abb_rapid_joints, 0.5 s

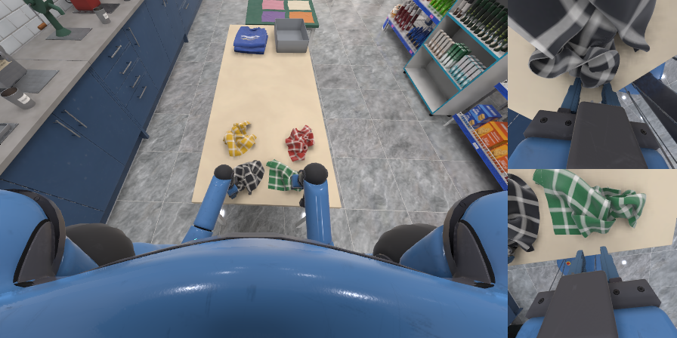R joints -4 -12 130 -1 -106 4, 383 -195 142, 21 0 -98, 0 -100 0, 30. L joints -17 -4 101 0 -97 -37, 396 119 20, 0 0 -100, -81 -58 0, 40. Torso joints 743. Base. Head 0 62. Camera 95 0 850, 47 0 -88, 0 -100 0
T_ROB_R: MoveAbsJ [-4.5,-12.4,130.1,-0.9,-105.5,4.4], vmax, fine, tool0;
T_ROB_R: g_MoveTo 30.2;
T_ROB_L: MoveAbsJ [-17.0,-4.3,101.1,0.0,-96.6,-37.3], vmax, fine, tool0;
T_ROB_L: g_MoveTo 40.1;
Set_torso [743.3];
Set_base [0.0,0.0,0.0];
Set_head [0.1,62.0];

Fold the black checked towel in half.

T_ROB_L: MoveAbsJ [-17.1,-4.3,100.1,0.0,-95.6,-37.1], vmax, fine, tool0;
Set_base [0.0,0.1,0.0];
